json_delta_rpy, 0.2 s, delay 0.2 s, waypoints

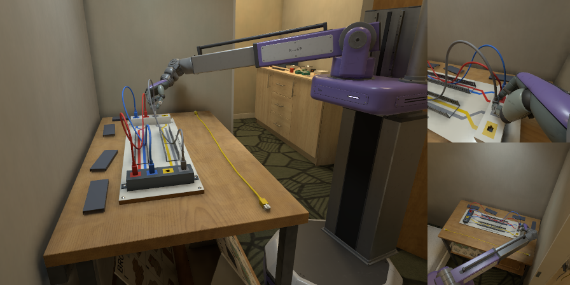R 682 -426 71, 13 61 -78, 99 -16 3, 0, tips 15 42 121, 15 64 122, 7 33 71, -8 29 64, -17 31 56. Base. Camera 947 765 349, -38 -86 -35, -91 41 0

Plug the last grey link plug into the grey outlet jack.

{"arm": {"position": {"x": -0.8, "y": -1.8, "z": -6.0}, "rotation": {"roll": 0.0, "pitch": 0.0, "yaw": -1.4}, "thumb": {"thumb_x": 1.9, "thumb_y": 16.7, "thumb_z": -7.6}, "index": {"index_x": 2.7, "index_y": -18.0, "index_z": -4.8}, "middle": {"middle_x": 0.0, "middle_y": -0.2, "middle_z": -0.4}, "ring": {"ring_x": -0.4, "ring_y": -0.8, "ring_z": 0.2}, "little": {"little_x": 0.4, "little_y": 0.0, "little_z": 0.7}}, "base": {"forward": 0.5, "left": 0.1, "turn_left": 0.0}}
